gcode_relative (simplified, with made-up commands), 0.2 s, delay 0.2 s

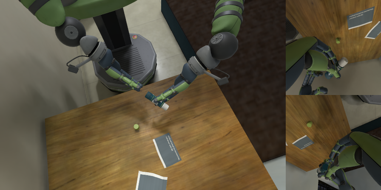R 707 29 254, 78 58 -24, -35 8 -93, 40, tips 15 13 147, 23 68 144, 6 68 144. L 770 82 235, 27 -96 1, 18 6 98, 20, tips 15 -26 147, 23 -61 144, 6 -61 144. Camera 934 27 720, -38 2 -93, 30 95 -10

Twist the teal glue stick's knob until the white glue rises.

T1 G91 G1 X13.0 Y9.1 Z-4.2 A0.0 B0.0 C0.0 S40.4
T2 G91 G1 X0.0 Y0.0 Z0.0 A0.0 B0.0 C0.0 S5.0
